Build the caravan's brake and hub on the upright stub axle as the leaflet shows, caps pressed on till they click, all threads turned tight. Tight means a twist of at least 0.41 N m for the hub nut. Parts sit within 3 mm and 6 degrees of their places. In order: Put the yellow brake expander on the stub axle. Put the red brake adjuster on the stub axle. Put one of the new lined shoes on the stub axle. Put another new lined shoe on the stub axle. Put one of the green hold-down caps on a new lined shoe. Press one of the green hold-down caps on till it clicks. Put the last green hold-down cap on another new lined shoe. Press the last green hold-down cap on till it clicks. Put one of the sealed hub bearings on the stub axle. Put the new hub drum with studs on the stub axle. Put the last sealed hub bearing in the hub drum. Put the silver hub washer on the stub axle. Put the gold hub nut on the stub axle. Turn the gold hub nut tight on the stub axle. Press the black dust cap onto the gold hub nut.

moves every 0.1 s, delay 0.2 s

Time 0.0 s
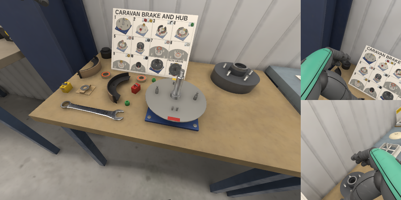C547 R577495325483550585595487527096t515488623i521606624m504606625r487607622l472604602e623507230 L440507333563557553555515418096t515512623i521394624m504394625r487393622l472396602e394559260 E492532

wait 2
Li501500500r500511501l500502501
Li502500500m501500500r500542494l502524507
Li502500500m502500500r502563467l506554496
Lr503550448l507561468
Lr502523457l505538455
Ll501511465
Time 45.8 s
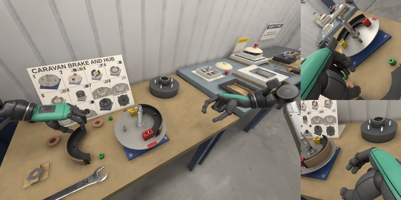C540 R559582334436571470457500590039t515520624i523574626m506573625r490540566l478539560e601588252 L426595318522597514410525464031t515476625i521430626m504430625r488429621l472428610e378566225 E492532

L478509484
L490504492
hold
hold
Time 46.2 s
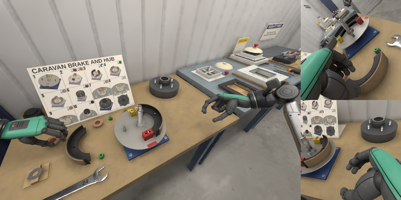C540 R559582334436571470457500590039t515520624i523574626m506573625r490540566l478539560e601588252 L413600309526595516411530465031t515476625i521430626m504430625r488429621l472428610e376562213 E492532

hold
L500500500
hold
L500501501
hold
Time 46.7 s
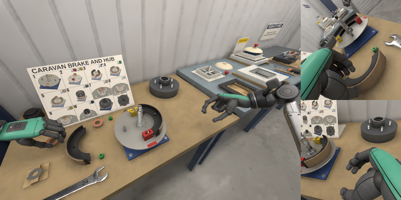C540 R559582334436571470457500590039t515520624i523574626m506573625r490540566l478539560e601588252 L412600308526595515411530465031t515476625i521430626m504430625r488429621l472428610e376562213 E492532

hold
hold
L504509500t500498500i500502500m500502500r500505500l500504500
L508518500500499499500t501493498i500504499m500502499r500507500l500506500
L509522501t500497500i500503500m500502500r500501500l500502500
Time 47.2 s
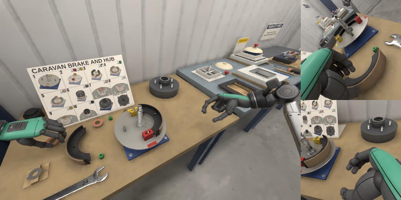C540 R559582334436571470457500590039t515520624i523574626m506573625r490540566l478539560e601588252 L412601308526595515411530465031t515476625i521430626m504430625r488429621l472428610e376562213 E492532

L508521502t500496500i500505500m500505500r500503500l500504500
L506518503501500500500i500504500r500503500
L504515502t500499500i500502500m500502500
L503509501t501490498i500505499m500502499
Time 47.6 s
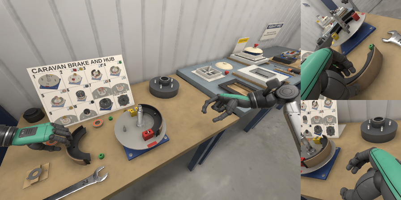C540 R559582334436571470457500590039t515520624i523574626m506573625r490540566l478539560e601588252 L416609309527595515412531464023t515472624i521434626m504433625r488434621l472433610e378566213 E492532

Lt500499500i500501500m500502500
Lt500495498i500503499m500502499
Lt501490496i500506498m500504499r500505500l500505500
Lt502481493i499510496m500506498
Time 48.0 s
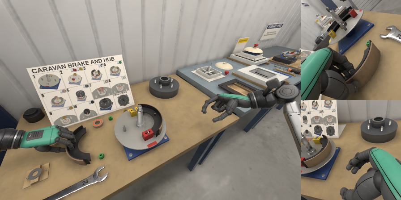C540 R559582334436571470457500590039t515520624i523574626m506573625r490540566l478539560e601588252 L417613309527595516412531464013t516466624i521439625m504437625r488437621l472435610e379569214 E492532

Lt502481493i499510497
Li499510497r500503499
Li500511496m500503499r500504498l500502500
Lt501485494i500512496m500504499
